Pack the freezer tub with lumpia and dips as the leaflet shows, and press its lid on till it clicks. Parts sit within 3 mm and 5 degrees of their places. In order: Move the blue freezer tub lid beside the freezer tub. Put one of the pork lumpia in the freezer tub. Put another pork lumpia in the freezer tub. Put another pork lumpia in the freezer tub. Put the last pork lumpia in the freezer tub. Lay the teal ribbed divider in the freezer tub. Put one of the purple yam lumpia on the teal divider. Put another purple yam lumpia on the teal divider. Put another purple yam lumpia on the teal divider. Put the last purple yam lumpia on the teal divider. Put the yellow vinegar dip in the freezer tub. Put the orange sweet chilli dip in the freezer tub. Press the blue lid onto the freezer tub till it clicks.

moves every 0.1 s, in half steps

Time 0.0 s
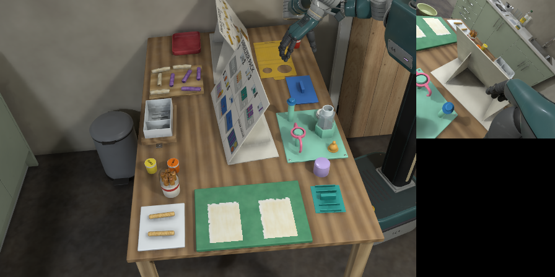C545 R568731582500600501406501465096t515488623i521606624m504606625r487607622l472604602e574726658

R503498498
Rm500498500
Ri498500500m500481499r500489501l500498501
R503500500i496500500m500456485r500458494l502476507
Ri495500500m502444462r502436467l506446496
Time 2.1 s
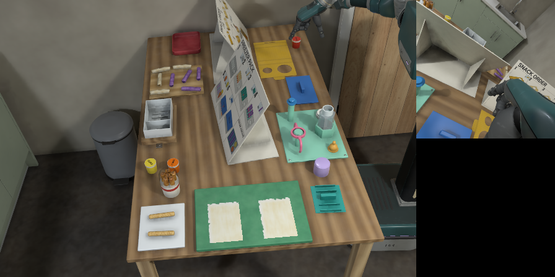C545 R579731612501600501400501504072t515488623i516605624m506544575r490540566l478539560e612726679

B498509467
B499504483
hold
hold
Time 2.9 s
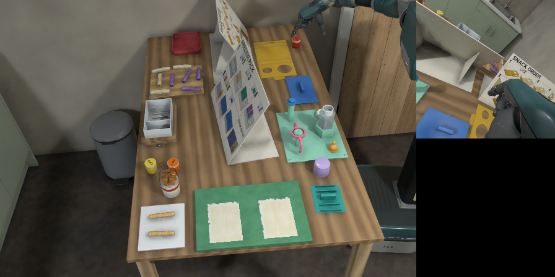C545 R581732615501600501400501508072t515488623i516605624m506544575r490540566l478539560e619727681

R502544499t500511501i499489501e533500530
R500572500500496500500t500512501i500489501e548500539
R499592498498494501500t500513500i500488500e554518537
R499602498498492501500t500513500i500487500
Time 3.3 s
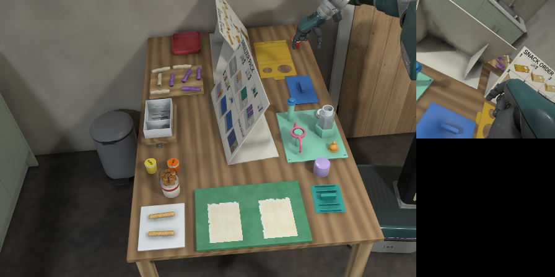C545 R580748615501600500400501505049t515503624i515590625m506544575r490540566l478539560e627728687

R498604497501492502500t500513500i500487500
R498604497501492502500t500514500i500487500
R498604497498492501500t500512500i500488500
R499602498498492501500t500510500i500488500
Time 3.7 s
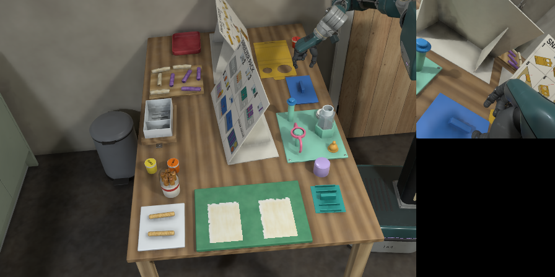C545 R579768615501600500400501499028t515517624i515576625m506544575r490540566l478539560e636738690

R498598501500494503500t500508500i500495500
R499580498501496502500t500501500i500495500
R500556497500496500500t500503500
R500528497
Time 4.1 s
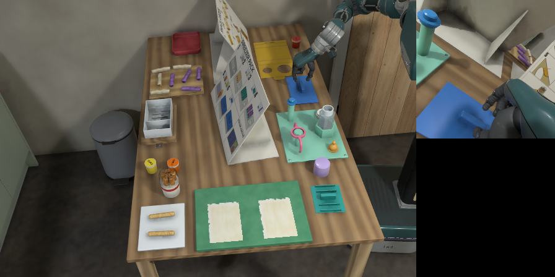C545 R579786615501600500400501495018t515523624i515569625m506544575r490540566l478539560e642744690

Rt501513497i502488497m500500498r500501498l501500498
Rt500501500i500499500m500500499r500501500l501500500
Rt501508498i501492498m500500499r500501499l500500499
Rt499495501i498506501m500500501r500500501l500500501
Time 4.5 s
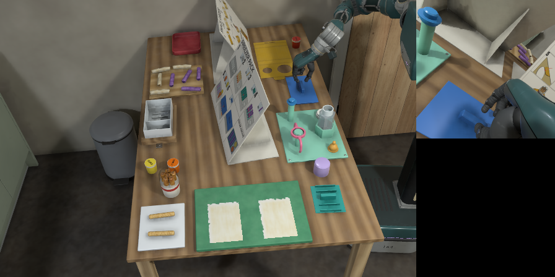C545 R579786615500600500400500495008t516530623i516562624m506544573r490541565l479539559e642744690

Ri499504501
hold
R502498496t500498501
hold
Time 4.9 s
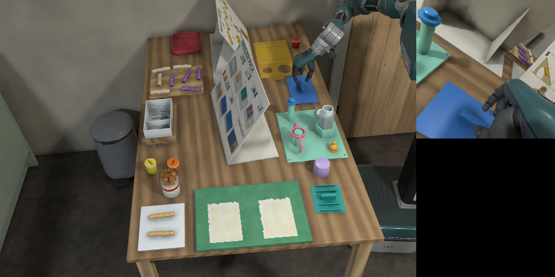C545 R579786615500600500400500495015t515526624i515567625m506544574r490540566l479539560e642744690

hold
hold
R500516497
R502532496t500504500i500497500
R502538496t500506500i500495500
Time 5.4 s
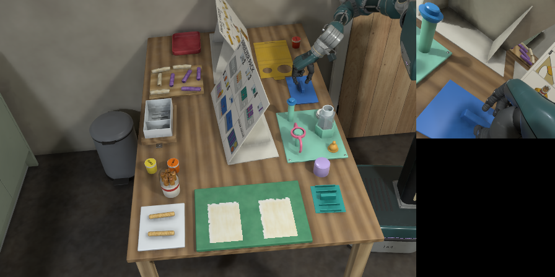C545 R579790615500600500400500495014t515526625i515567626m506544574r490540566l479539560e643746690

R502534496t500506500i500495500
R502520496t500505500i500495500
R502508499t500505500i501495500
Rt500505500i501494500
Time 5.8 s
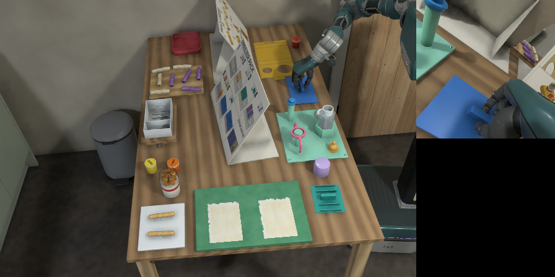C545 R579794615500600500400500495005t515533625i516561626m506544574r490540566l479539560e643748689

Rt500505500i501494500
Rt500504499i500496499
Rt501509496i501491496m500500498r500500498l500500498
Rt501515494i502486494m500500497r500500497
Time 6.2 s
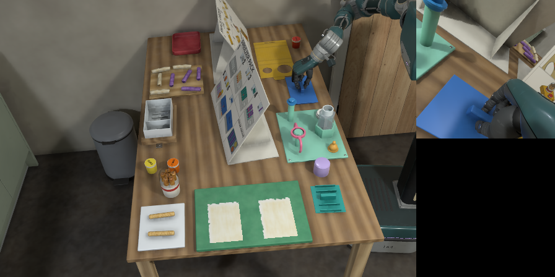C545 R579794615500600500400500495002t515534625i516559626m506544574r490540566l479539559e643748689

Rl501500497
Rt501515495m500500497r500500497l501501497
Rm500500497r500500497
R503496498m500500497l501500498
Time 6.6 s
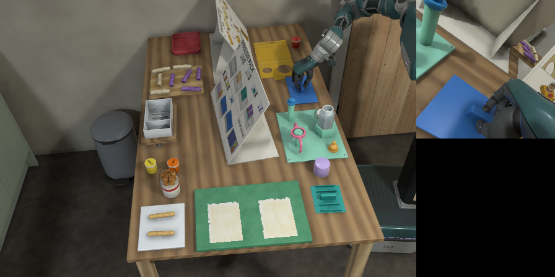C545 R579794615500600500400500495002t515535624i516558625m506544570r490540562l479540556e644748689

R503478498m500500497r500500497l500500498
R500456497
R500432497m500500497r500501497l500500498
R502412496
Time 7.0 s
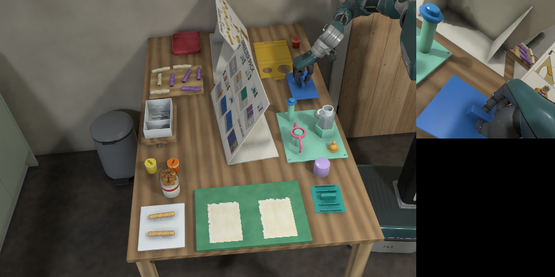C545 R579786615500600500400500495002t515535624i516558625m506544567r490540559l479540553e642745690

R502402493m500500497r500501498l500501498
R505402486500498500500
R507408469500494500500m500500497r499501499e455468487
R509416453500490500500
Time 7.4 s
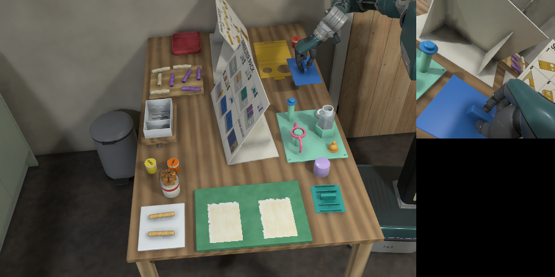C545 R580766612500600500400500493002t515535624i516558625m506544564r490541557l478541552e634739688

R510430431500486500500
R513446419502482499500m500501499r500501499l500501499
R514458411502482499500
R515468412500482500500
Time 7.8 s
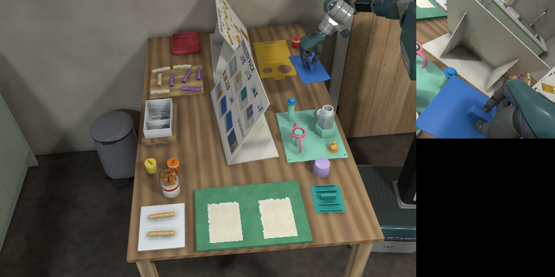C545 R581753596500600500402500482002t515535624i516558625m506545562r490542556l478542551e618736677

R513478429500486500500
R509484450500490500500
R505490474
R503496490
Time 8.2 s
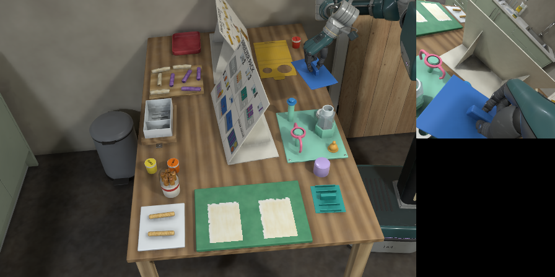C545 R583750585500600500403500474002t515535624i516558625m506545562r490542556l478542551e609735667

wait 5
R503500498
hold
hold
hold
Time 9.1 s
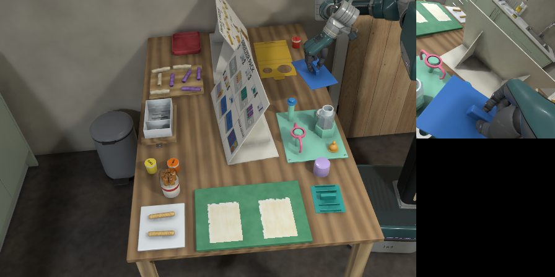C545 R583750585500600500403500474002t515535624i516558625m506545562r490542556l478542551e609735667

B500502500
B499506500
B498513499
B496521498
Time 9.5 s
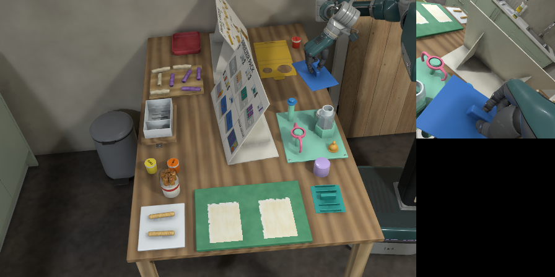C545 R583750582500600500403500474002t515535624i516558625m506545562r490542556l478542551e609735665

B495529497
B494535496
B493541495
B491547495
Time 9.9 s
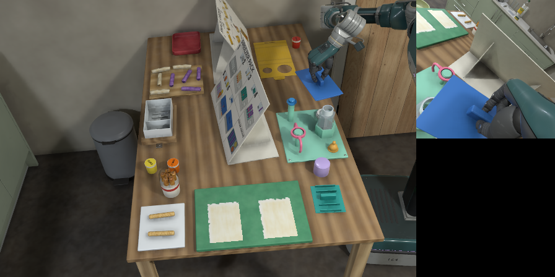C545 R585750567500600500403500475002t515535624i516558625m506545562r490542556l478542551e612735651

B491553495
B490557494
B490561493
R500500497 B489564493
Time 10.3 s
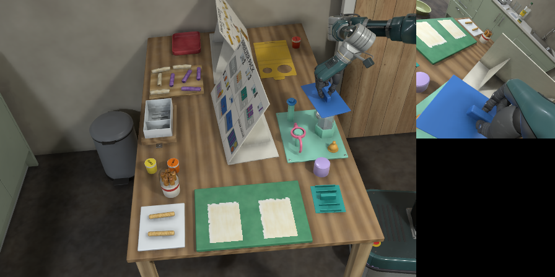C545 R587750543500600500403500477002t515535624i516558625m506545562r490542556l478542551e615735628

B488567493
B488570493
B488572493
B488572492
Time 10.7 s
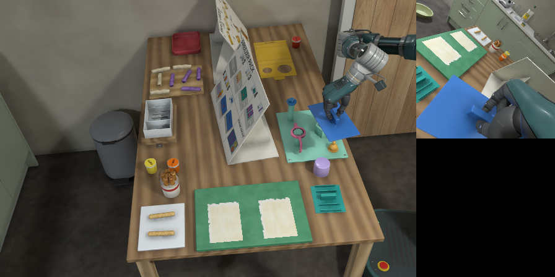C545 R589750515500600500402500479002t515535624i516558625m506545562r490542556l478542551e619735599

B487572492
B487571492
B488570493
B489567493
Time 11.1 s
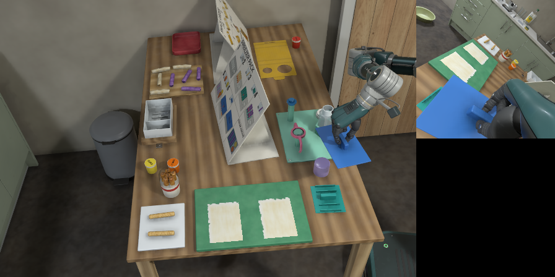C545 R590750486500600500402500481002t515535624i516558625m506545562r490542556l478542551e622735570

B489565493
B489561493
B490557494
B491552495
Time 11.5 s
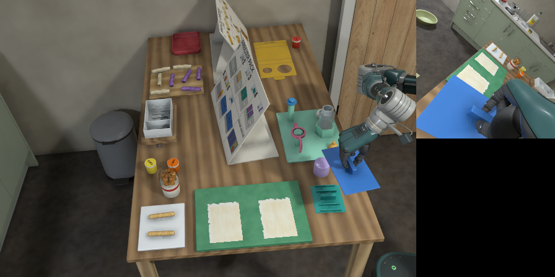C545 R590750462500600500401500483002t515535624i516558625m506545562r490542556l478542551e624735545

B492547495
B493541496
B494534496
B495527497
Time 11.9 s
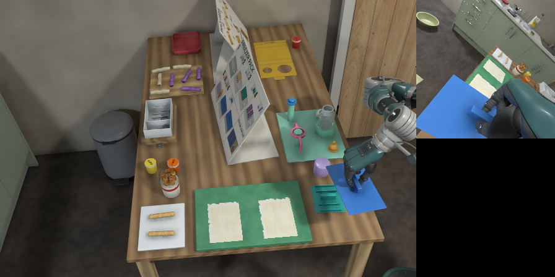C545 R590750448500600500401500484002t515535624i516558625m506545562r490542556l478542551e625735527

B496521498
B497514499
B499507499
hold
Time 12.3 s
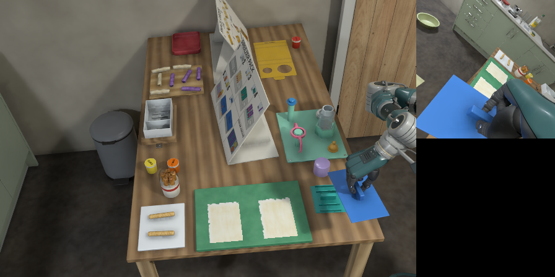C545 R590750442500600500401500485002t515535624i516558625m506545562r490542556l478542551e626735521

hold
hold
hold
hold
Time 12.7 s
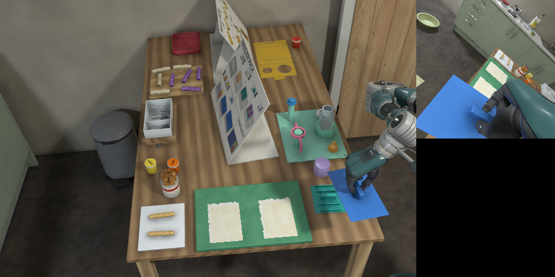C545 R590750442500600500401500485002t515535624i516558625m506545562r490542556l478542551e626735521

hold
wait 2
Rt502514496i502486495r500501500 B500502497
B501506491
B501511483
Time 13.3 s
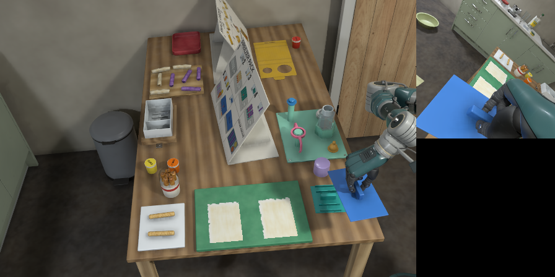C545 R590750442500600500401500486002t515535624i516558625m506545562r490543556l478542551e626735521

B502517474
B503522466
B504527458
B504531451
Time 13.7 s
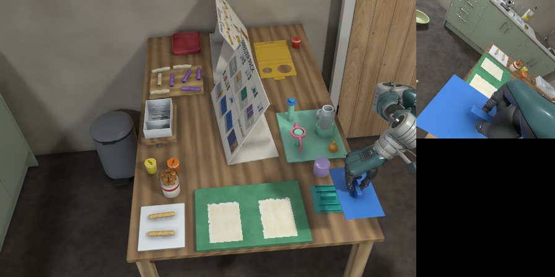C545 R590750443500600500400500494002t515535624i516558625m506545562r490543556l478542551e633735518

B505536445
B506540439
B507543433
B508546428
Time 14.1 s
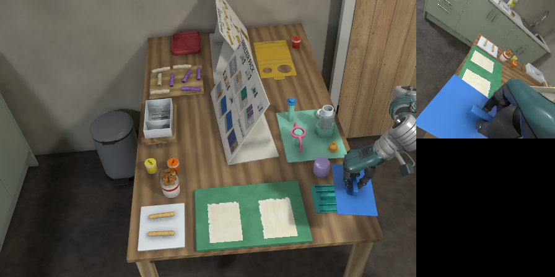C545 R589750446500600500401500513002t515535624i516558625m506545562r490543556l478542551e645735512

B508549424
B508551421
B509552418
B509553417
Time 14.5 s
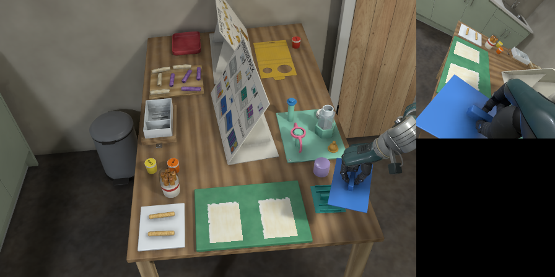C545 R589750450500600500407500536002t515535624i516558625m506545562r490543556l478542551e657735500

B509554416
B510554416
B510553417
B509552419
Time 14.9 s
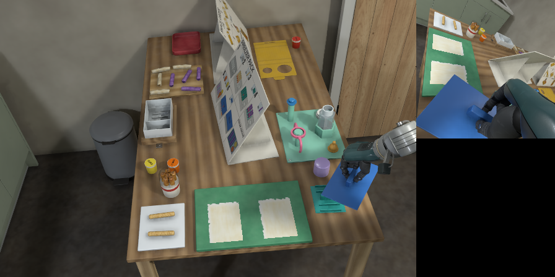C545 R589750453500600500419500558002t515535624i516558625m506545562r490543556l478542551e668735485

B509551421
B508549424
B508546429
B506543433
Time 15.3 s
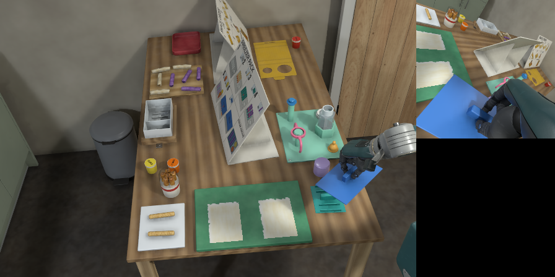C545 R589750457501600500432500573002t515535624i516558625m506545562r490543556l478542551e675735470

B505539439
B505534445
B505530452
B504526460
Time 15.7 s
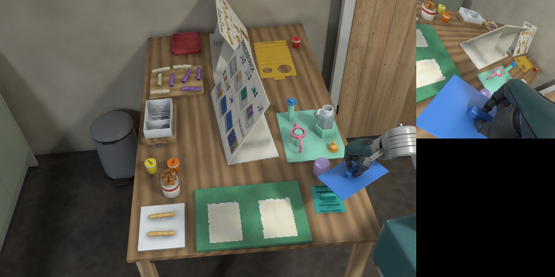C545 R592750458500600500446500584002t515535624i516558625m506545562r490543556l478542551e678735457

B503522467
B502516475
B501511483
B500505492
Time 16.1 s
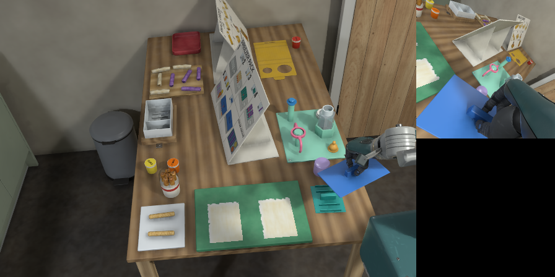C545 R592750460500600500454500589002t515535624i516558625m506545562r490543556l478542551e678735451

B500503497
B499504499
B498509497
B498515495
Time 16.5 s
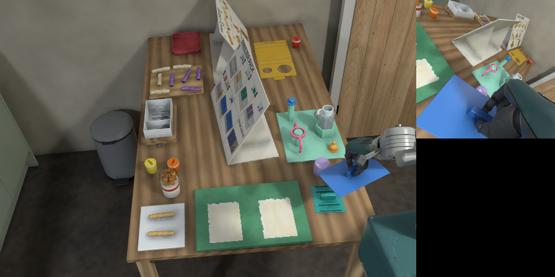C545 R592750459500600500455500589002t515535624i516558625m506545562r490543556l478542551e677735450

B497521494
B496525493
B495529491
B495533489
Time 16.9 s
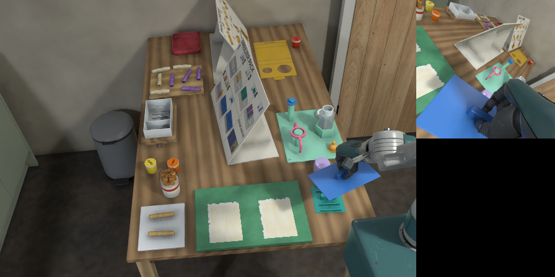C545 R584750457500600500457500590002t515535624i516558625m506545562r490543556l478542551e669735446

B494538488
B493542487
B493546486
B493549485
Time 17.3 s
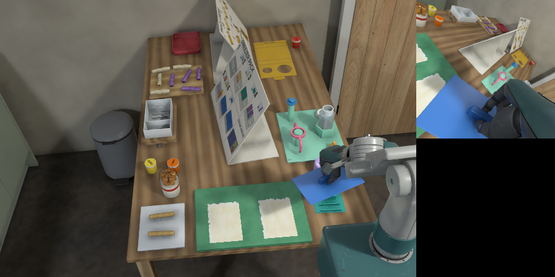C545 R572750453500600500460500592002t515535624i516558625m506545562r490543556l478542551e655735439

B492553483
B491556482
B491560481
B491563481
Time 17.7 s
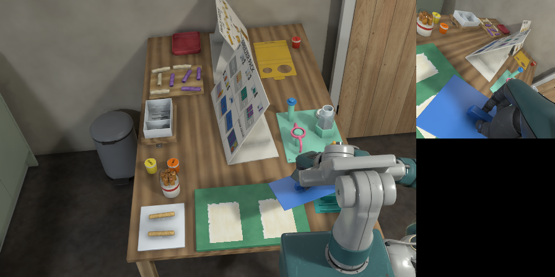C545 R552750448500600500466500594002t515535624i516558625m506545562r490543556l478542551e636735430

B490565480
B490567479
B490569478
B490571477
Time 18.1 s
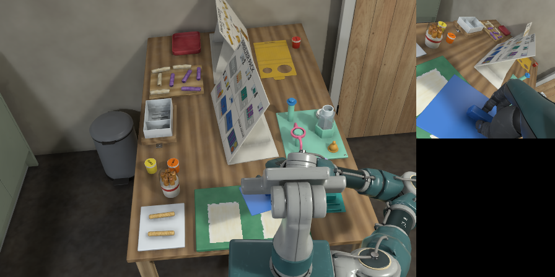C545 R530750444500600500472500596002t515535624i516558625m506545562r490543556l478542551e613735420

B489573477
B489574477
B489575477
B489575477
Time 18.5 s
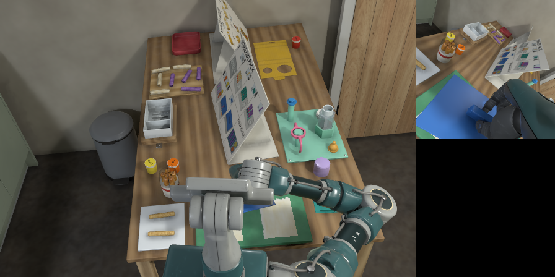C545 R505750441500600500478500598002t515535624i516558625m506545562r490543556l478542551e587735411

B489576476
B489575476
B489575476
B489574477
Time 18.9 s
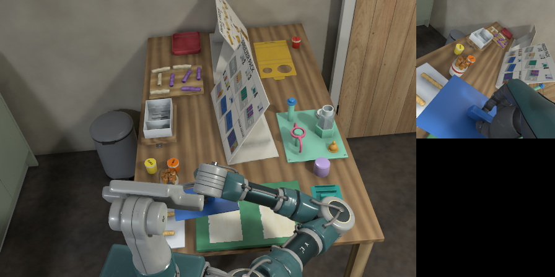C545 R480750440500600500485500599002t515535624i516558625m506545562r490543556l478542551e559735404

B489573477
B489572478
B490570478
B490568479
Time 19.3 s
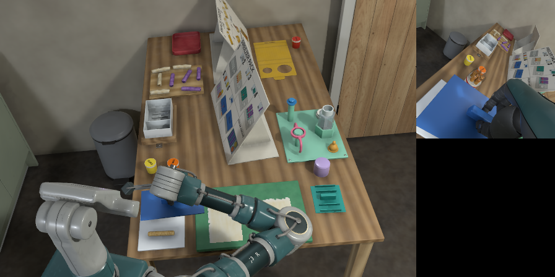C545 R455750440500600500492500600002t515535624i516558625m506545562r490543556l478542551e532735400

B490566479
B490564480
B491561481
B491557482
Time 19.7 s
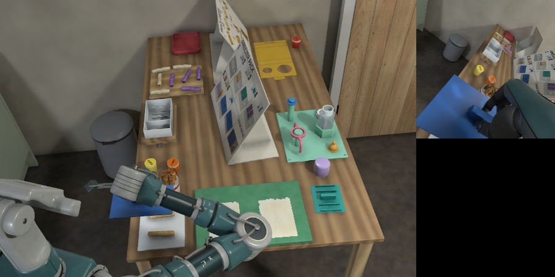C545 R434750442500600500498500600002t515535624i516558625m506545562r490543556l478542551e508735397

B492554483
B492550484
B493547485
B493543487
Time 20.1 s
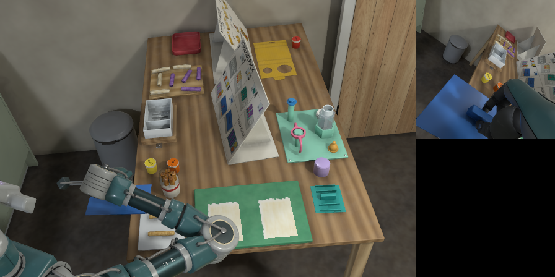C545 R417750444500600500503500600002t515535624i516558625m506545562r490543556l478542551e488735395

B494539488
B495534489
B495530490
B496526492
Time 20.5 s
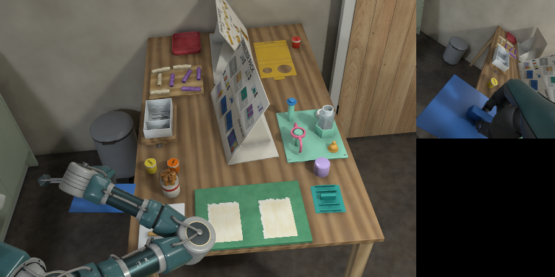C545 R405750447500600500506500600002t515535624i516558625m506545562r490543556l478542551e475735395

B496521494
B497516495
B498511496
B499506498
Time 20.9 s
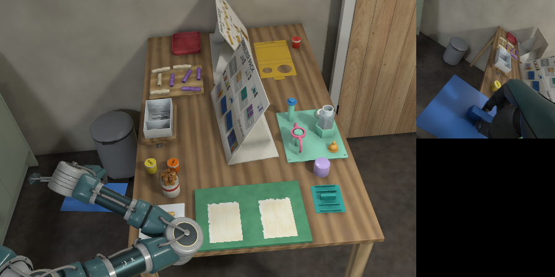C545 R399750448500600500508500600002t515535624i516558625m506545562r490543556l478542551e468735395

hold
hold
hold
B501502499
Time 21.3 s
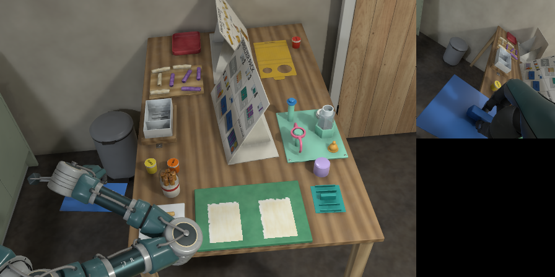C545 R399750448500600500508500600002t515535624i516558625m506545562r490543556l478542551e468735395

B504506497
B509510494
B513515492
B517519490
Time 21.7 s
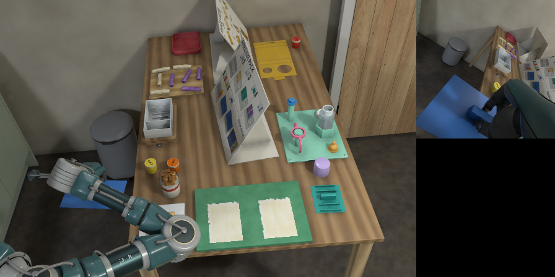C545 R398750450500600500509500600002t515535624i516558625m506545562r490543556l478542551e466735399

B521523488
B525527485
B528531483
B531535481
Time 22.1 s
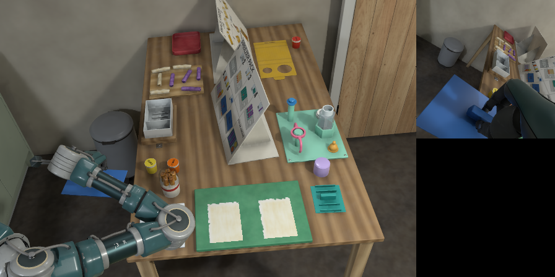C545 R397750464500600500513500599002t515535624i516558625m506545562r490543556l478542551e462735408

B534538479
B537541477
B539543476
B542546475
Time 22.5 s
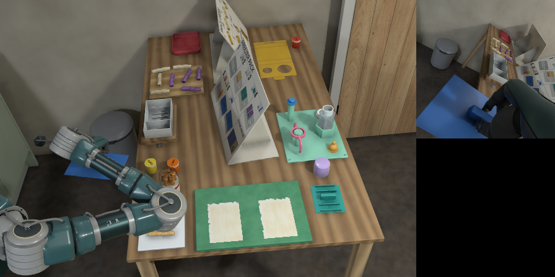C545 R395750482500600500520500598002t515535624i516558625m506545562r490543556l478542551e456735422

B545548473
B547550472
B548552471
B549553470
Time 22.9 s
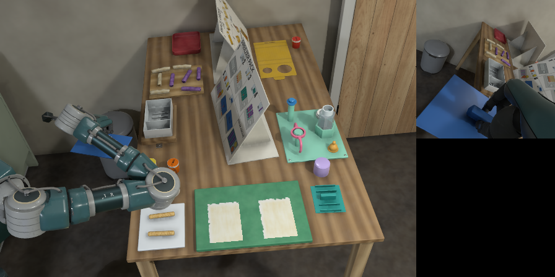C545 R395750502500600500527500596002t515535624i516558625m506545562r490543556l478542551e451735440

B550554469
B550555469
B550555469
B551555470
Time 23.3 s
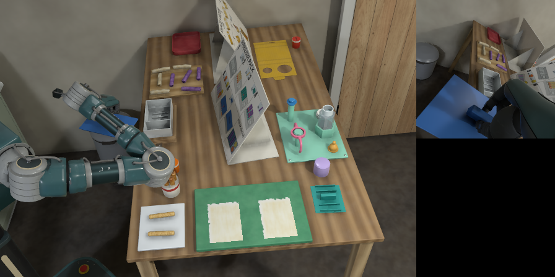C545 R396750528500600500536500593002t515535624i516558625m506545562r490543556l478542551e447735461

B551554470
B550554470
B548553470
B547551471
